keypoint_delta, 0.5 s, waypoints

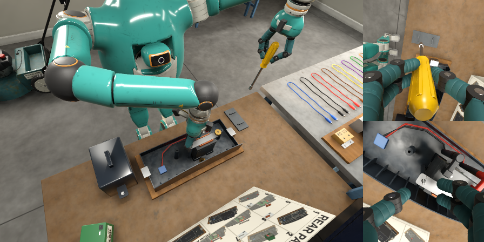R 74 558 296, 1 100 2, 44 -2 90, 34, tips 0 -26 145, 12 25 146, -12 25 147. L 327 378 532, 0 100 0, 61 0 -79, 13, tips 0 16 145, 12 -12 145, -12 -16 146. Base. Camera 742, 5 83 55, 100 -6 0

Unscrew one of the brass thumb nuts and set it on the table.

R496499505479500546530500446t500500500i500500500m500500500 L500500500491499511508499490t500480490i500512495m500520491 B500500500
